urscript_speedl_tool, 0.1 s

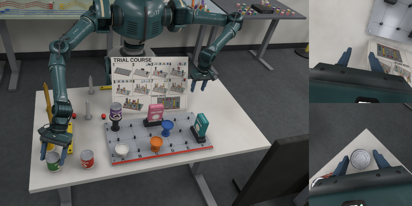R -306 873 607, -13 83 -54, -97 0 23, 72. L 337 794 1075, 0 100 1, -95 0 -30, 52. Base. Camera 934, 8 65 76, 99 -12 0

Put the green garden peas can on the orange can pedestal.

speedl(in_tool([-0.013, -0.008, 0.018, 0.00, 0.00, 0.00]), a=5) # right
rq_move(167) # right
speedl(in_tool([0.000, 0.000, 0.000, 0.00, 0.00, 0.00]), a=5) # left
rq_move(134) # left
set_base([0.000, 0.000, 0.00])
